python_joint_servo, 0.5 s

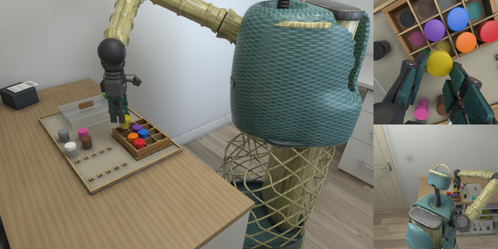R joints 114 17 68 107 108 71 -89, 636 104 121, 1 -1 -100, 15 99 -1, 35. Torso joints 558. Base. Camera 494 992 623, -10 -84 -53, -99 11 2
arm.servo_j([1.991, 0.301, 1.192, 1.871, 1.887, 1.239, -1.551])
arm.gripper.move(0.035)
torso.move(0.558)
base.move(0.000, 0.000, 0.000)

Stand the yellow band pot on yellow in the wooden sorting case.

arm.servo_j([1.987, 0.285, 1.189, 1.874, 1.890, 1.224, -1.484])
arm.gripper.move(0.026)
